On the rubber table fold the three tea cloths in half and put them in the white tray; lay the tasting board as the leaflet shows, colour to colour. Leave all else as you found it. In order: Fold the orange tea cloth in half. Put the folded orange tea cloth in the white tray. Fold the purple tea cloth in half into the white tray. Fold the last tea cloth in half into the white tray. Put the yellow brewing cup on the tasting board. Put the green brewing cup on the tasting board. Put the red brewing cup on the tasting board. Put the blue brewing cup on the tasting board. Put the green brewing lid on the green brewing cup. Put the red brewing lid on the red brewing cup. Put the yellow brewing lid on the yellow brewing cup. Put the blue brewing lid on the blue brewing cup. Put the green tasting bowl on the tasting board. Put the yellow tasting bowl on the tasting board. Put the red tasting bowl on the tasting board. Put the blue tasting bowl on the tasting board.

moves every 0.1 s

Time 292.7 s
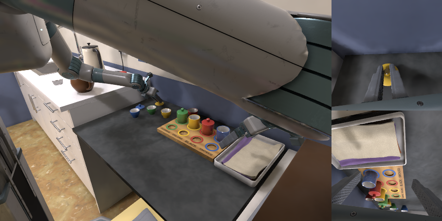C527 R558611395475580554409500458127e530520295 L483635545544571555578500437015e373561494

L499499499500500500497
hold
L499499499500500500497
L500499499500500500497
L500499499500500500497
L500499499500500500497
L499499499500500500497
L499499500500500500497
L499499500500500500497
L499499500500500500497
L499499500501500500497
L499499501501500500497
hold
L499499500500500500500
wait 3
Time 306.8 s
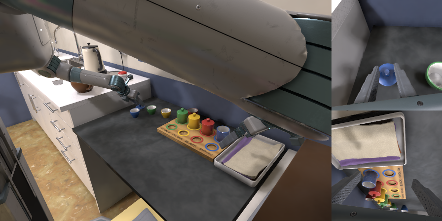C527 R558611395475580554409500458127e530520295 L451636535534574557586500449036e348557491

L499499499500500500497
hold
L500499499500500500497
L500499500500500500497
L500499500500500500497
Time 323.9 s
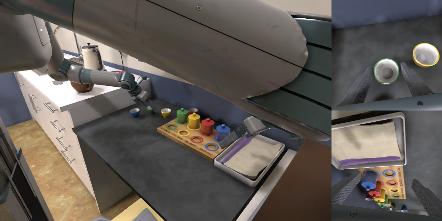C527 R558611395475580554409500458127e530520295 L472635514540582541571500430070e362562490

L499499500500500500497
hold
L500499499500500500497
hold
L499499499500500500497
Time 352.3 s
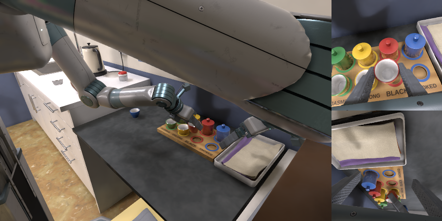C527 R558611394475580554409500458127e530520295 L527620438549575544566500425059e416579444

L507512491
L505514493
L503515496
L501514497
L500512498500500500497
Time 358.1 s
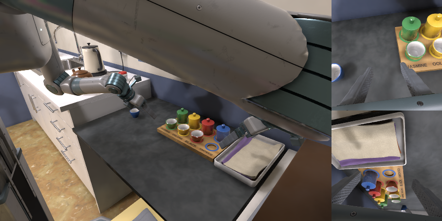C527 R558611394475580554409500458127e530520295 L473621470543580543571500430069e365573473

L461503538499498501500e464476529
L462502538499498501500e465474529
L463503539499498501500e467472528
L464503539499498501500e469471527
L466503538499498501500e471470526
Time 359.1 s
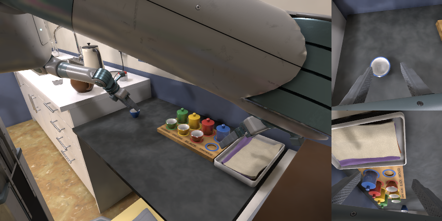C527 R558611395475580554409500458127e530520296 L447624499539582543574500433069e341551493

L488501514500499501500
L492501509
hold
hold
L499499500
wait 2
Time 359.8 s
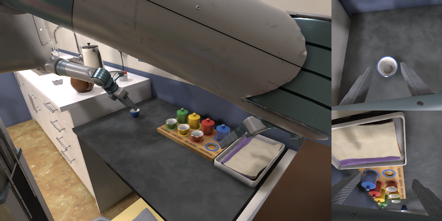C527 R558611395475580554409500458127e530520296 L444625503538582543575501433069e339548495

L502507502500500499507
L505514505
L507522508
L508523509500500500500
L507521508
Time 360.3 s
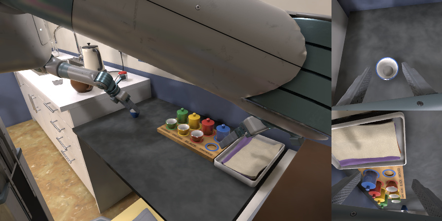C527 R558611395475580554409500458127e530520296 L446631505538582543575500433076e340551493

L505515505
L503509503
hold
hold
hold
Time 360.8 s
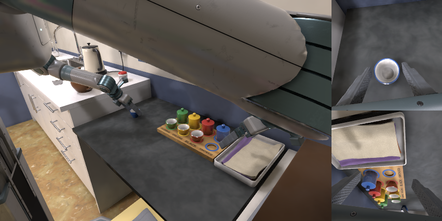C527 R558611395475580554409500458127e530520296 L448635507538582543575500433076e342553492

hold
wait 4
L500499499500500500497
L500499499500500500497
L499499499500500500497
L499499499
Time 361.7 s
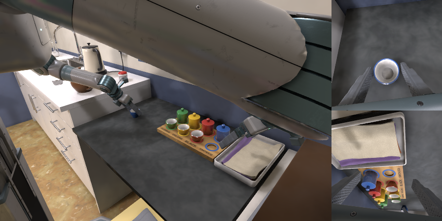C527 R558611395475580554409500458127e530520296 L448635506538582543575500433070e342553492

L499499499500500500497
hold
L499499499500500500497
hold
L499499500500500500497
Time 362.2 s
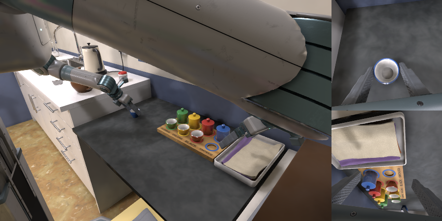C527 R558611395475580554409500458127e530520296 L448635506538582543575500433061e342553492

hold
L500499500500500500497
hold
L500499499500500500497
hold
L499499499500500500497
L499499499500500500497
L499499500500500500497
L499499500500500500497
L499499500500500500497
L499499500500500499497
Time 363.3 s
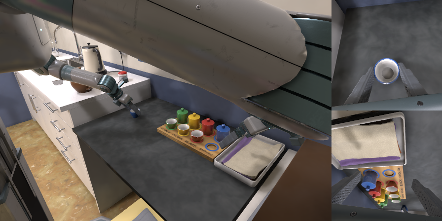C527 R558611395475580554409500458127e530520296 L448635506538582543575500433058e343553492

L499499499500500499497
L499499499500500500497
hold
hold
L500495499
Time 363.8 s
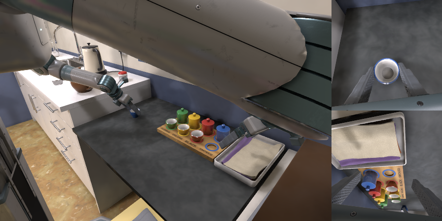C527 R558611395475580554409500458127e530520296 L448635506538582542575500433058e342553492

L500490499500500500497
L501485497500500499497e501495507
L502482494500500500497
L508481484500501500497
L514482473500502500497
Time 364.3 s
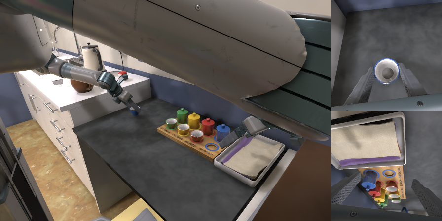C527 R558611395475580554409500458127e530520295 L449630505538582542574500433058e343552494

L520487463500503500497
L523491458501503500497
L526494454501503500497
L528495452500503499497e528529475
L530496451500504499497e531528475
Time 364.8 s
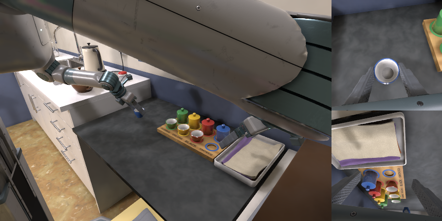C527 R558611395475580554409500458127e530520295 L458626488540582541572500430058e351562486

L531497451500504500497e533527474
L532497451500504500497e535527471
L533498451500504500497e537526469
L533498451500504500497e538524469
L535498452500504500497e539522469
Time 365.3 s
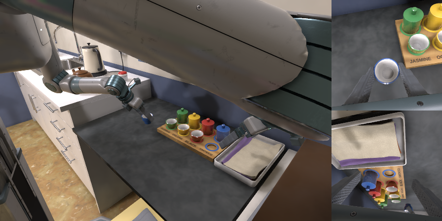C527 R558611395475580554409500458127e530520296 L470626471542582539568500427058e364572474

L536498454500504499497e541519470
L537499456499504500497
L538499456499504500497
L539499457500503500497
L539499456500503499497
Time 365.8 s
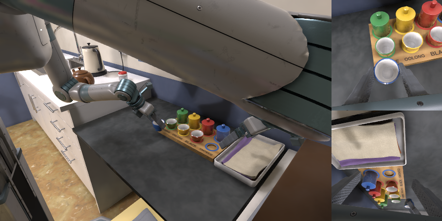C527 R558611394475580554409500458127e530520295 L487626451544582537564500423058e381580461

L539498456500503499500e544508469
L539498456500504499500
L539498457499504500500
L539498458499504500497
L538499458499503500497
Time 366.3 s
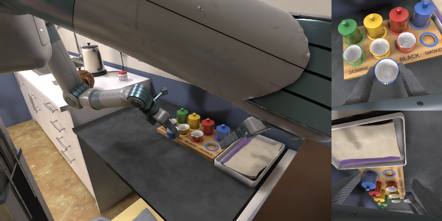C527 R558611394475580554409500458127e530520295 L504625433545582535560500420058e398582448

L537499458500503500497e541497470
L537498459500503499500e541495471
L538498462500503499500e542493473
L541499466500503499497
L544500474499503500497
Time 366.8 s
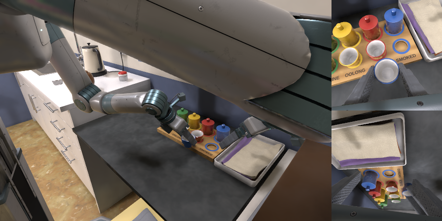C527 R558611394475580554409500458127e530520295 L520626418547582533557500418058e414580436

L546500482499503500497
L543501492499502500497
L536502500500502500497
L528503508500501500497
L523503512500501499497
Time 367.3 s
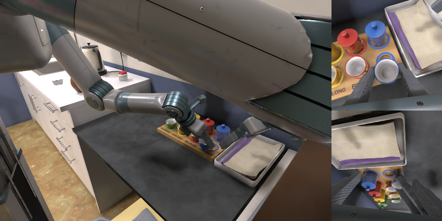C527 R558611394475580554409500458127e530520295 L537627414547582532555500417058e428575431

L519504514500500499497
L516503513499500499497
L512503511499500500497
L509502509500500500497e511493506
L505500505500500500497
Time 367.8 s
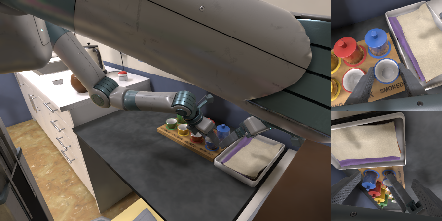C527 R558611394475580554409500458127e530520295 L543629419548582531555500417058e433573433

L501500503500500500497
hold
L499499501500500500497
L499498500500500499497
L499498500500500499497
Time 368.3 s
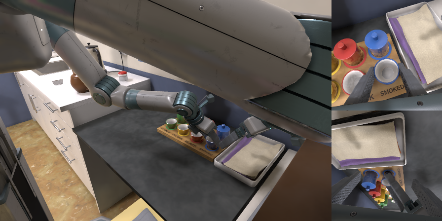C527 R558611394475580554409500458127e530520295 L544629419548582531555500417058e434572434

L499499500500500500497
L499500501500500500497
L499502501500500500497
L499504501500500500497
L498506501500500500497
L498506501500500500497
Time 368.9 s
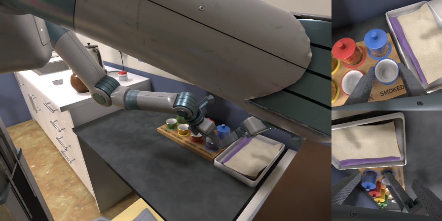C527 R558611394475580554409500458127e530520295 L544630420548582532555500417058e434572433

L498504501500500500497
L499502501500500500497
L499500500500500500497
L499499500500500500497
L499499500500500499497
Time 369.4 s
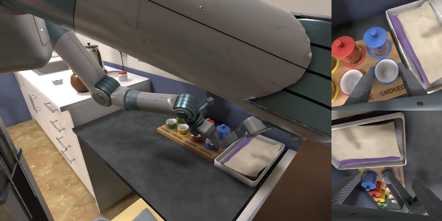C527 R558611394475580554409500458127e530520295 L544632420547582532555500417058e434572433

hold
hold
L499499500500500500510
hold
hold
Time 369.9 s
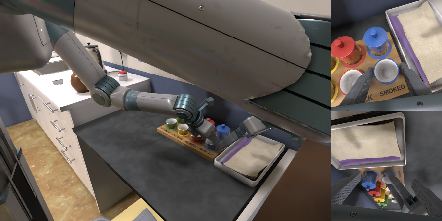C527 R558611394475580554409500458127e530520295 L544632420548582532555500417068e434572433

hold
L498498501
L497494500
L495489498
L492482495
L489476494
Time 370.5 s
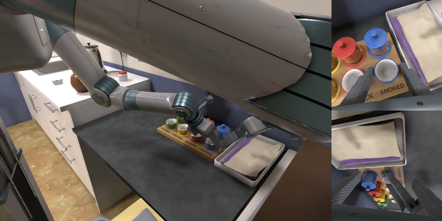C527 R558611394475580554409500458127e530520295 L543630419548582532555500417068e433573433

L487473494
L485473497
L482475502500500500500
L479477509
L476480514e486505518
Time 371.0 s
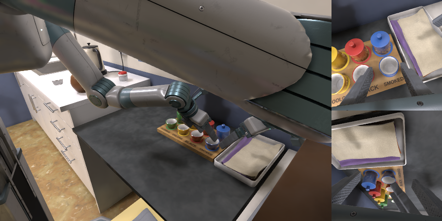C527 R558611394475580554409500458127e530520295 L537619418548582531555500416068e429575435

L475484517
L481490514
L489494508
hold
hold
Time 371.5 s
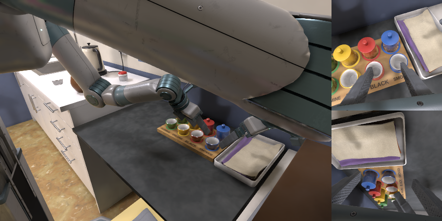C527 R558611394475580554409500458127e530520295 L531615423548582531555500416068e424576440

hold
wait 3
L498499501
hold
hold
L482493504500500500540
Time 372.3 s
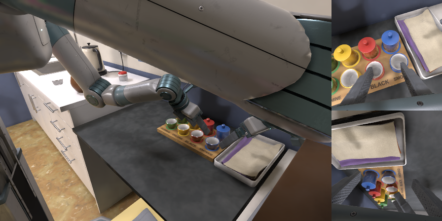C527 R558611394475580554409500458127e530520295 L531615423548582532555500416068e424576440

L465486506499499501540
L450479508499499501540
L443476509499498501520
L439475509499498501500e465508514
L440476509499498502500
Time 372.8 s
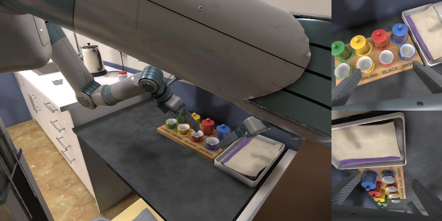C527 R558611394475580554409500458127e530520295 L513608425547583531556499417128e412580444

L446478508
L455482507500498502500
L470488505
hold
hold
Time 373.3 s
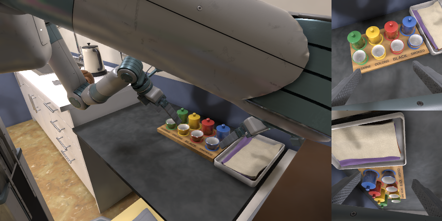C527 R558611394475580554409500458127e530520295 L497601428545584531558500418128e402582447

L497499500500500500500
hold
hold
hold
hold
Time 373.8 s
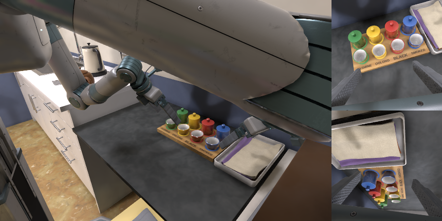C527 R558611394475580554409500458127e530520295 L497601428544584531558500418128e402582447

hold
hold
hold
hold
hold
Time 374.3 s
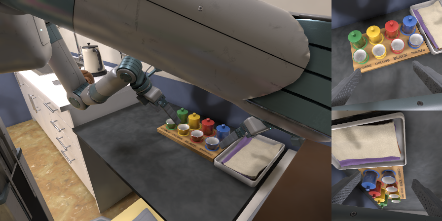C527 R558611394475580554409500458127e530520295 L497601428544584531558500418128e402582447

done
